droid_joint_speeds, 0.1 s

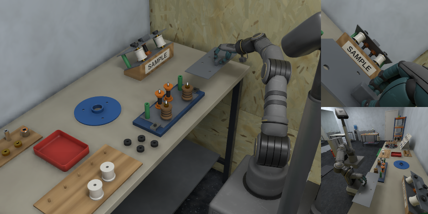R joints 67 47 12 59 54 54 -87, 487 -441 120, 38 1 -92, 92 0 38, 10, tips 13 28 104, 20 51 105, 6 51 106. Torso joints 480. Base. Camera -183 925 1012, 47 -64 -61, -82 -58 -2

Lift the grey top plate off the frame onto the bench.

[0.02, 0.57, 0.00, -0.48, -0.01, 0.03, -0.14, 1.00, 0.000, 0.000, 0.000, 0.000, 0.000, 0.000, 0.000, 0.000, 0.000, 0.000, 0.000, 0.000, 0.00]
